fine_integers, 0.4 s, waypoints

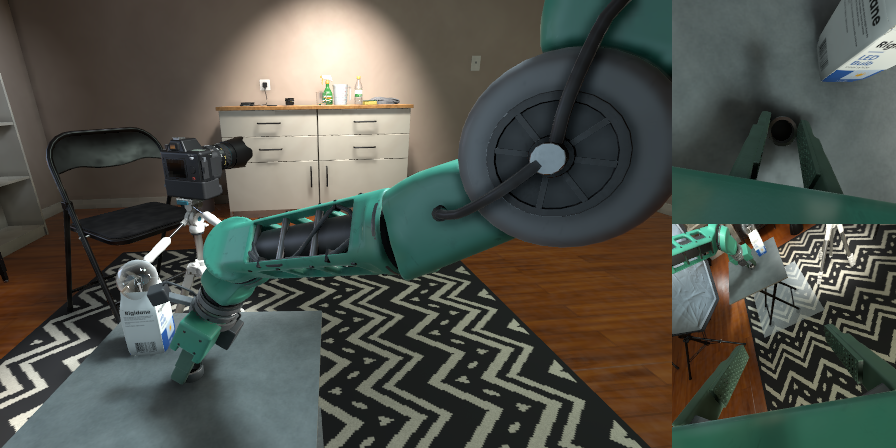R 386 -80 741, 15 74 -65, 94 -31 -14, 104. L 421 595 477, 22 44 -87, 89 -45 0, 34. Base. Camera -82 485 878, 91 -25 -33, -27 -96 -1
38586,-7985,74130,-20097,-13584,-7919,10400,42071,59478,47697,-23863,-14769,-6289,3377,0,0,0

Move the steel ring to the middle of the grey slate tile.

38589,-7993,74135,-20098,-13584,-7918,10400,42063,59421,47681,-23957,-14642,-6310,4987,-10,50,1
